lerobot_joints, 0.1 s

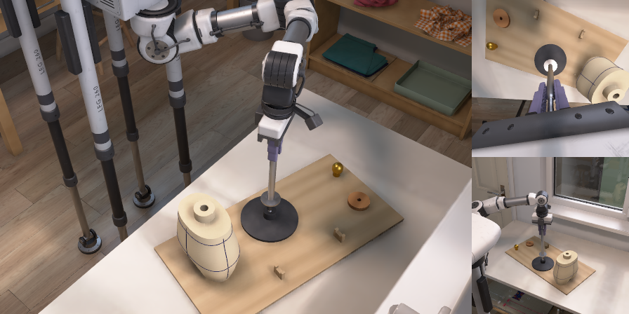R joints -41 105 76 103 71 100 -83, 697 -105 248, 0 0 -100, 30 -96 0, 16. Torso joints 615. Base. Camera 1187 -836 1121, -45 54 -71, 77 64 0
{"j1.pos": -41.4, "j2.pos": 105.2, "j3.pos": 75.6, "j4.pos": 103.5, "j5.pos": 71.3, "j6.pos": 99.9, "j7.pos": -82.9, "grip.pos": 14, "t1.pos": 615.4, "forward.pos": 0.0, "left.pos": 0.0, "turn_left.pos": 0.0}

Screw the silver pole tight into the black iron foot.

{"j1.pos": -41.5, "j2.pos": 104.5, "j3.pos": 75.0, "j4.pos": 103.5, "j5.pos": 71.5, "j6.pos": 100.5, "j7.pos": -55.1, "grip.pos": 10, "t1.pos": 615.1, "forward.pos": 0.0, "left.pos": 0.0, "turn_left.pos": 0.0}
